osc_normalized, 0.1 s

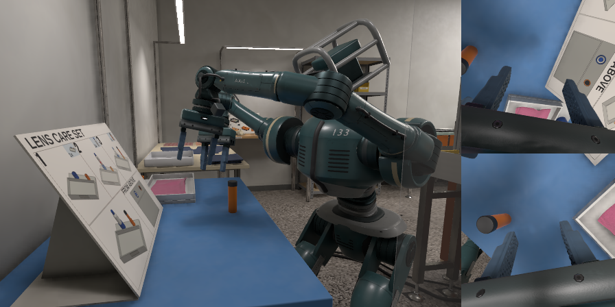R 379 -206 125, 26 15 -95, 49 -87 0, 57. L 480 -139 173, 21 -6 -97, 90 -37 22, 69. Base. Camera 844 509 296, -59 -79 -15, -80 60 -1

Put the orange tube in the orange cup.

[-0.049, 0.108, 0.000, 0.011, -0.021, 0.018, -0.03, 0.000, 0.000, 0.000, 0.000, 0.000, 0.000, -0.26, 0.000, 0.000, 0.000]
